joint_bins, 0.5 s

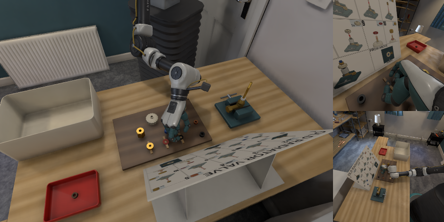R joints 21 30 80 -9 -73 95, 531 -549 30, 42 -2 -91, 1 -100 3, 15, tips 17 25 107, 17 68 107, 7 43 74, -10 40 66, -21 39 60. Torso joints 301. Base. Camera 696 -821 584, -41 46 -79, 76 66 -1

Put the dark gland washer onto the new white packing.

128 126 122 125 133 131 42 128 128 128 128 128 128 128 128 128 128 128 128 128 128 128 128 128 128 128
